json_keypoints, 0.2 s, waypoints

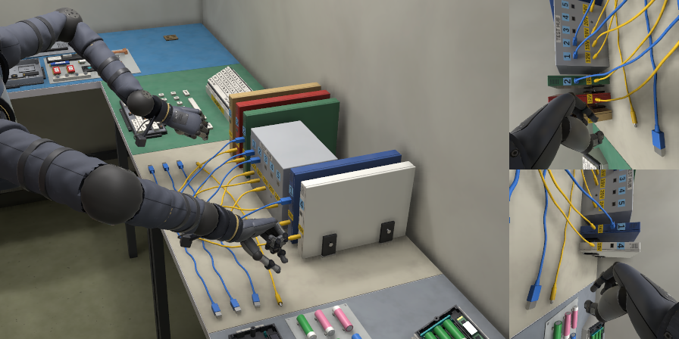R 613 -351 101, 50 -50 -71, 74 68 4, 9, tips 15 30 124, 15 64 126, 6 44 74, -10 40 66, -21 39 59. L 615 279 100, 49 51 -71, -75 66 -4, 9, tips 15 -30 124, 15 -64 125, 6 -43 74, -10 -40 66, -21 -39 59. Base. Camera 167 -1375 983, 31 81 -50, 94 -35 1
{"right": {"points": [553.1, -290.7, 186.2, 602.5, -360.4, 100.7, 623.5, -341.1, 101.9], "thumb": [15.4, 30.1, 124.3], "index": [15.3, 63.6, 125.7], "middle": [6.1, 43.6, 74.3], "ring": [-9.8, 40.0, 66.0], "little": [-21.5, 39.5, 59.4]}, "left": {"points": [556.1, 217.7, 184.8, 604.2, 288.6, 99.6, 625.8, 269.5, 100.8], "thumb": [15.0, -29.7, 124.0], "index": [15.1, -63.7, 125.1], "middle": [6.1, -43.5, 74.1], "ring": [-9.5, -39.7, 66.4], "little": [-21.1, -38.8, 59.3]}, "base": [0.0, 0.0, 0.000]}

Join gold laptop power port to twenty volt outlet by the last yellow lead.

{"right": {"points": [562.4, -279.2, 177.5, 601.1, -358.4, 94.8, 625.1, -342.3, 95.6], "thumb": [15.5, 29.9, 124.4], "index": [15.1, 63.6, 125.8], "middle": [5.7, 43.6, 73.7], "ring": [-9.9, 40.0, 65.8], "little": [-21.1, 39.6, 59.2]}, "left": {"points": [566.6, 202.9, 177.3, 603.0, 283.3, 94.7, 627.3, 267.8, 95.4], "thumb": [15.1, -29.5, 124.0], "index": [15.6, -64.2, 125.1], "middle": [5.8, -43.5, 73.5], "ring": [-9.6, -39.8, 66.5], "little": [-20.9, -38.9, 58.9]}, "base": [0.1, 0.0, 0.000]}
